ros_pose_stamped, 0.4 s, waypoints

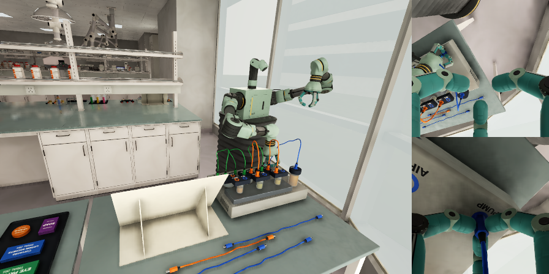R 377 -140 79, 4 12 -99, 12 99 12, 12, tips 0 -15 131, 13 7 132, -11 6 131. L 425 82 452, -1 -8 -100, 17 98 -9, 29, tips 0 23 133, 20 -11 133, -20 -11 133. Base. Camera 1080 -1126 658, -77 54 -33, 56 83 4
right_pose: {position: {x: 0.3774, y: -0.1398, z: 0.0791}, orientation: {x: 0.062, y: 0.996, z: 0.060, w: 0.017}}
right_gripper: {position: 0.0119}
right_thumb: {thumb_x: 0.0000, thumb_y: -0.0145, thumb_z: 0.1311}
right_index: {index_x: 0.0132, index_y: 0.0069, index_z: 0.1321}
right_middle: {middle_x: -0.0108, middle_y: 0.0061, middle_z: 0.1310}
left_pose: {position: {x: 0.4252, y: 0.0817, z: 0.4517}, orientation: {x: -0.087, y: -0.995, z: 0.043, w: 0.002}}
left_gripper: {position: 0.0295}
left_thumb: {thumb_x: 0.0000, thumb_y: 0.0233, thumb_z: 0.1329}
left_index: {index_x: 0.0195, index_y: -0.0110, index_z: 0.1328}
left_middle: {middle_x: -0.0196, middle_y: -0.0110, middle_z: 0.1325}
base: {forward: 0.0000, left: 0.0000, turn_left: 0.000}

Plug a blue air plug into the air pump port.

right_pose: {position: {x: 0.3770, y: -0.1458, z: 0.0995}, orientation: {x: 0.075, y: 0.995, z: 0.060, w: 0.018}}
right_gripper: {position: 0.0223}
right_thumb: {thumb_x: 0.0000, thumb_y: -0.0185, thumb_z: 0.1321}
right_index: {index_x: 0.0169, index_y: 0.0105, index_z: 0.1321}
right_middle: {middle_x: -0.0170, middle_y: 0.0095, middle_z: 0.1322}
left_pose: {position: {x: 0.4251, y: 0.0813, z: 0.4517}, orientation: {x: -0.087, y: -0.995, z: 0.042, w: 0.003}}
left_gripper: {position: 0.0293}
left_thumb: {thumb_x: 0.0000, thumb_y: 0.0232, thumb_z: 0.1330}
left_index: {index_x: 0.0198, index_y: -0.0111, index_z: 0.1329}
left_middle: {middle_x: -0.0196, middle_y: -0.0111, middle_z: 0.1326}
base: {forward: -0.0002, left: 0.0000, turn_left: 0.000}
